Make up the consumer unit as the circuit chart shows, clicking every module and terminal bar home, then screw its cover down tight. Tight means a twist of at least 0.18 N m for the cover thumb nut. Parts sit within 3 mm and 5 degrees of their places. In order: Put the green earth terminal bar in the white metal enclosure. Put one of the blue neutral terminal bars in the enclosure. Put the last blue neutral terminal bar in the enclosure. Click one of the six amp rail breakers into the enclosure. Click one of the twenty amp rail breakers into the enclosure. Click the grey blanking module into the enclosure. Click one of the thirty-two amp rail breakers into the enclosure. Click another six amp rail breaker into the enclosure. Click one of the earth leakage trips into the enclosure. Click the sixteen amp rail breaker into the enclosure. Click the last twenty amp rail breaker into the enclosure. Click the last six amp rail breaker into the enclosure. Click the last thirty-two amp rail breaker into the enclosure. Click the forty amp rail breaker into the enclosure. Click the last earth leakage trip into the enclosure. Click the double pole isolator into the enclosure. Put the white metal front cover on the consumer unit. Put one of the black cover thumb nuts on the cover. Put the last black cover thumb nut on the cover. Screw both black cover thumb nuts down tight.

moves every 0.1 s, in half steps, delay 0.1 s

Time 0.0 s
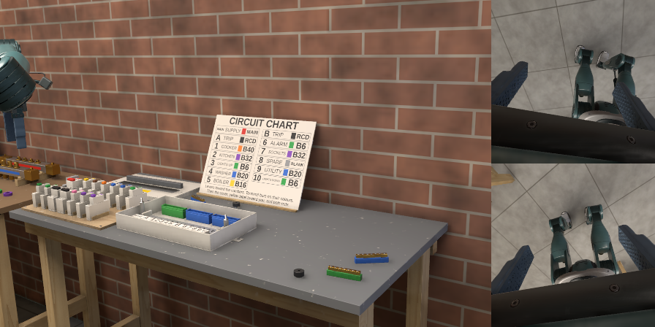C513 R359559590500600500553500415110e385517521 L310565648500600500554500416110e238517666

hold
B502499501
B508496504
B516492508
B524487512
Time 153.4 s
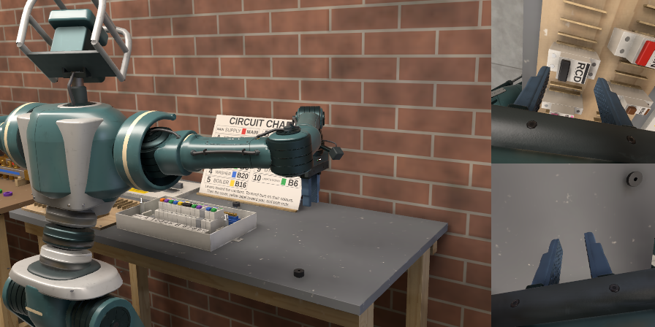C513 R538605597500600500441500419030e519555525 L340614715500600500559500580058e287564661

L503544499
L500542500
L498536499
L500524500502500501477
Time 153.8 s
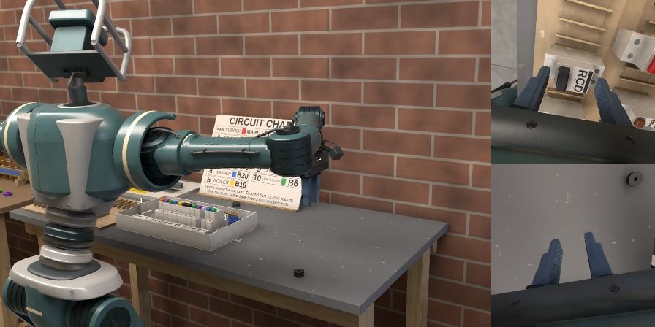C513 R538605597500600500441500419030e519555525 L340621714500600499559500580058e287563661

L500512500
hold
hold
hold
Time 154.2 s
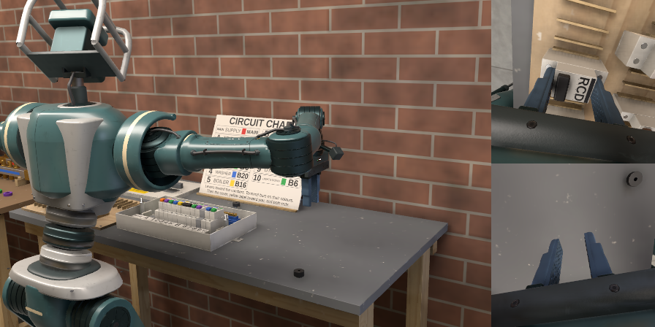C513 R538605597500600500441500419030e519555525 L340625714500600500559500580045e287563661

hold
L500494500
L500462500
L502424501
L504400499
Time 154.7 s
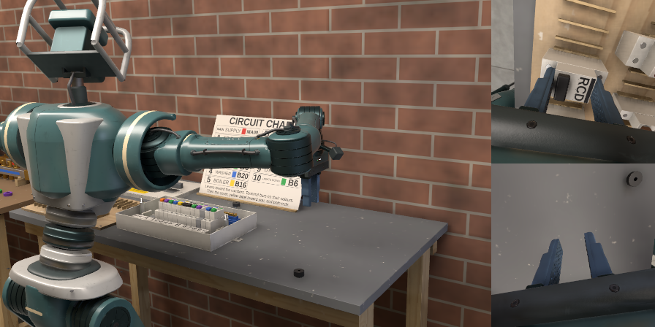C513 R538605597500600500441500419030e519555525 L340624714500600500559500581044e287563661

L508400496498500499500e507504511
L530420487
L558448474
L591476458
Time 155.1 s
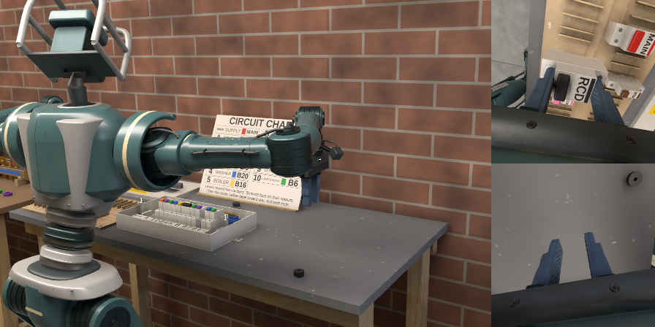C513 R538605597500600500441500419030e519555525 L342603713500600500559500581044e288563663

L612492448
L622498443
L625498440
L625498440e575466575
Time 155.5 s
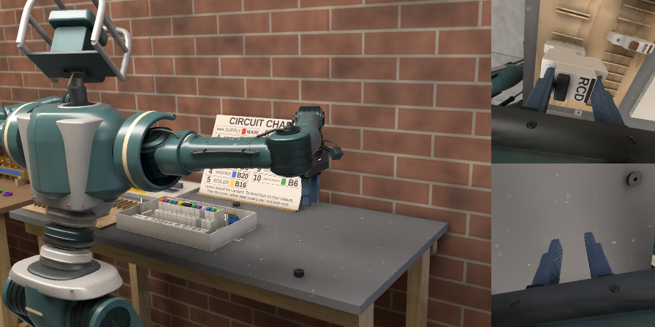C513 R538605597500600500441500419030e519555525 L364600703499600500559500580044e296559674

L628500439
L627500441501500498500
L628500439
L623498439e627466555
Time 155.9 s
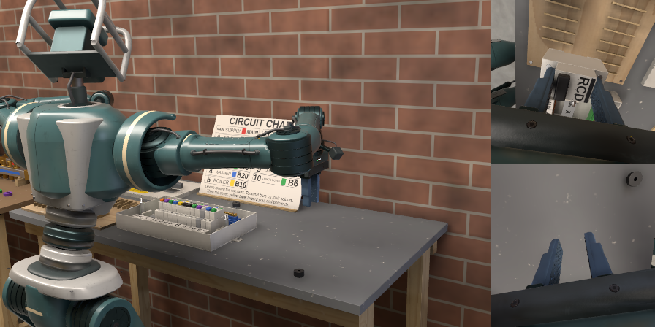C513 R538605597500600500441500419030e519555525 L390600690499600500559500580044e315552691

L621500441e633468543
L607512449e623482529
L592530456e606498518
L572558464e587516512
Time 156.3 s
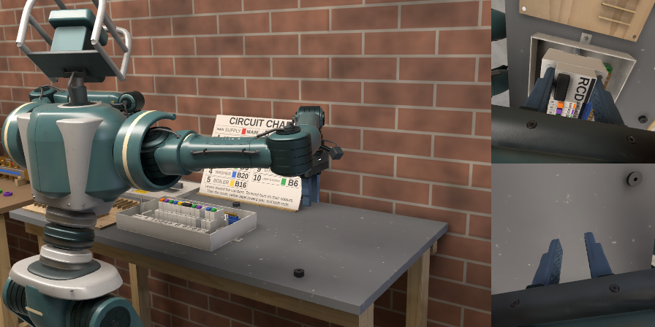C513 R538605597500600500441500419030e519555525 L414601677499600500559500580044e343546700

L558580467e576530508
L541580474e556534505
L525564483
L513536494
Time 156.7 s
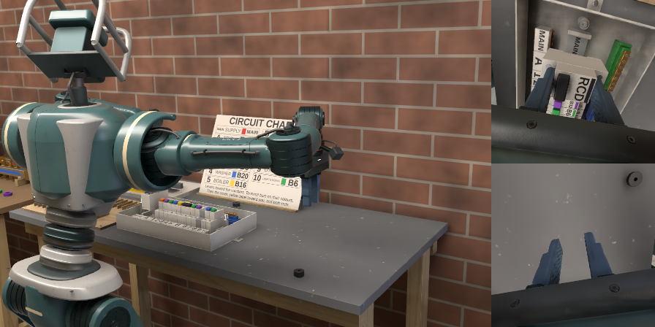C513 R538606597500600500441500419030e519556525 L427615670499600500559500580044e359551702

hold
L500500500
hold
hold
hold
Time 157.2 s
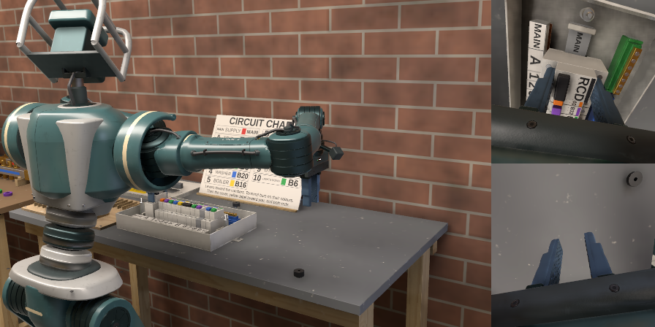C513 R538605597500600500441500419030e519556525 L428620669500600500559500580044e362553702

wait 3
L503504499
L506510496
L504516495
L503516499
L500518500
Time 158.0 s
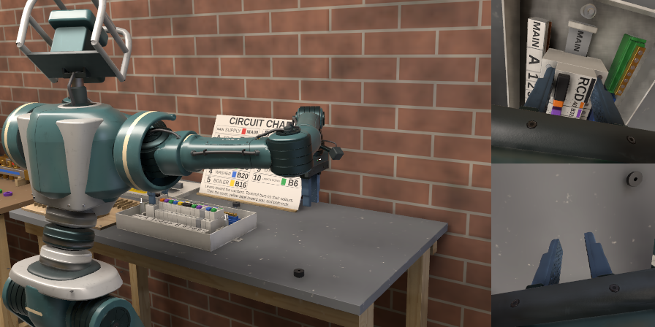C513 R538605597500600500441500419030e519556525 L429622668500600500559500580044e363554702

L500518500
L497522501501500503500
L497530501
L497534501
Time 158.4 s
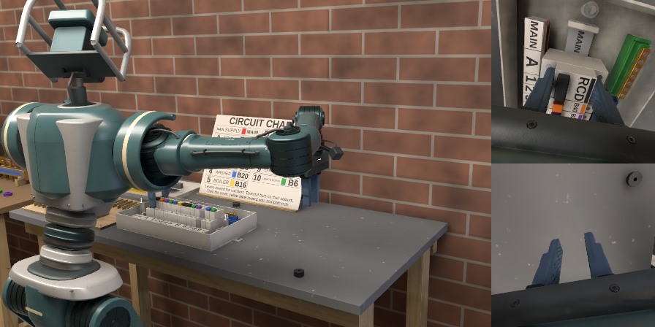C513 R538605597500600500441500419030e519555525 L429624668500600500559500580044e363556702

L497536501
hold
L497534501
L497516501
L497500501
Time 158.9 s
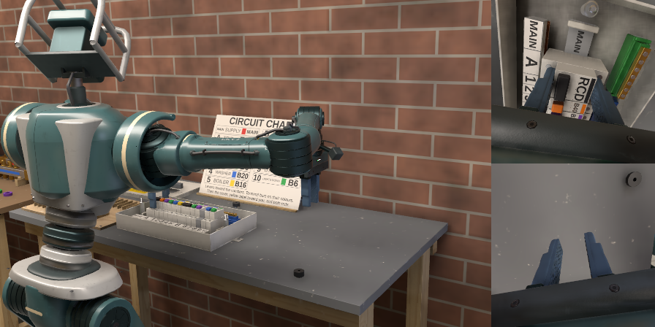C513 R537606597500600500441500419030e519555525 L429624668500600500560500580044e364556702

L497496501
hold
hold
hold
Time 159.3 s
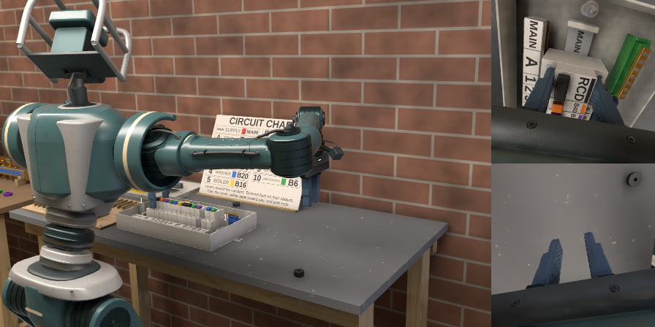C513 R538605597500600500441500419030e519556525 L429624668500600500560500580044e364556702

L500498500500500500500
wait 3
L500500500500500500514
L497498501
hold
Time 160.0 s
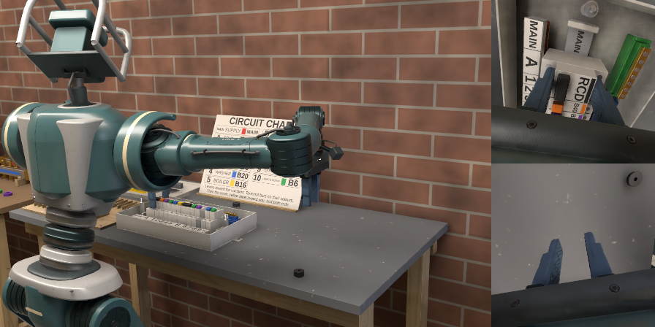C513 R538605597500600500441500419030e519556525 L429624668500600500559500580050e364556702

hold
L500500500
hold
L500498500
L500480500
L500454500
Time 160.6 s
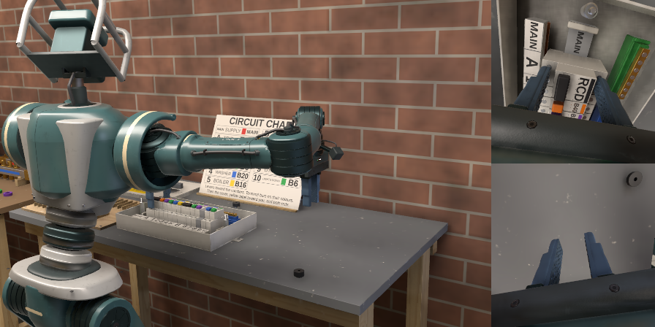C513 R538605597500600500441500419030e519556525 L429624668500600500560500580058e363556702

L500438500
L501438498
L501458498
hold
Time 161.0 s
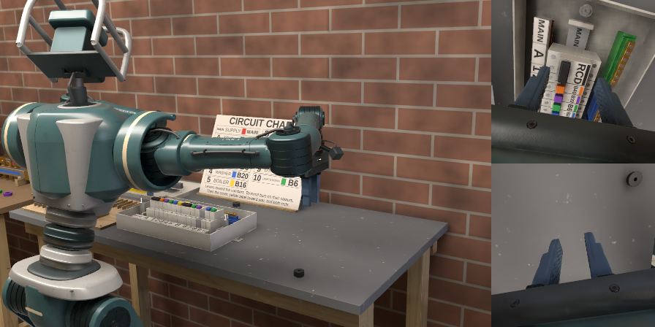C513 R538605597500600500441500419030e519556525 L429614668500600501559500580058e362550702

hold
hold
hold
hold
B501503500
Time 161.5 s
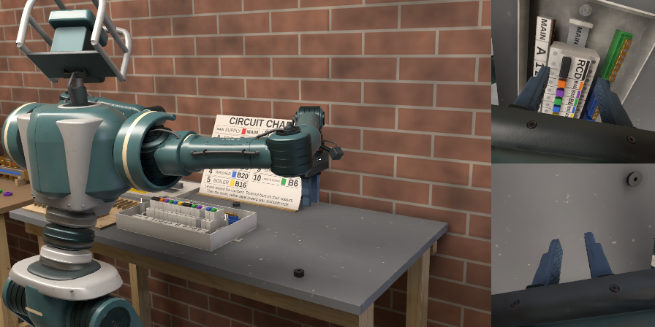C513 R538605597500600500441500419030e519556525 L429610668500600501560500580058e362549702

B504509499
L499500502 B507516499
B510522498
B513528498
